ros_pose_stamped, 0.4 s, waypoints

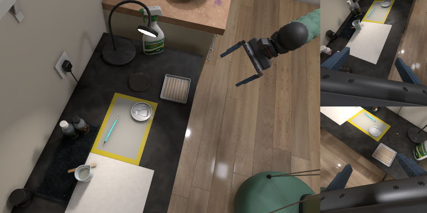R 644 -325 1017, 66 33 -67, 66 -68 32, 110. L 772 407 1004, 44 -66 -62, -89 -23 -39, 110. Camera 790 201 1674, 9 -42 -90, -96 -26 3
right_pose: {position: {x: 0.6442, y: -0.3253, z: 1.0169}, orientation: {x: -0.824, y: -0.397, z: -0.405, w: 0.003}}
right_gripper: {position: 0.1100}
left_pose: {position: {x: 0.7720, y: 0.4066, z: 1.0037}, orientation: {x: 0.659, y: -0.611, z: 0.427, w: 0.102}}
left_gripper: {position: 0.1100}

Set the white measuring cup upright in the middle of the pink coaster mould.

right_pose: {position: {x: 0.7405, y: -0.2048, z: 0.9844}, orientation: {x: -0.842, y: -0.355, z: -0.406, w: 0.028}}
left_pose: {position: {x: 0.7727, y: 0.4067, z: 1.0023}, orientation: {x: 0.659, y: -0.611, z: 0.427, w: 0.102}}
